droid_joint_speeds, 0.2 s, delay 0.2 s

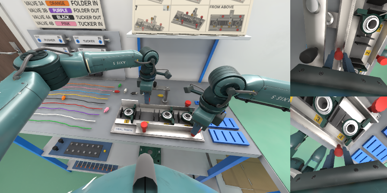R joints 86 57 -80 134 -87 96 -149, 324 -194 67, 0 0 -100, 71 -71 0, 26. L joints 97 9 -96 77 -82 87 148, 490 -11 66, 0 0 -100, -98 17 0, 26. Torso joints 326. Base. Head 0 41. Camera 114 0 412, 75 0 -66, 0 -100 0

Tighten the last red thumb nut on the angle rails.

[0.07, 0.01, -0.07, 0.00, 0.02, -0.04, 2.03, 1.00, -0.04, 0.00, 0.06, 0.00, -0.06, 0.05, -1.99, 1.00, -0.001, 0.000, 0.000, 0.00, 0.00, 0.00]
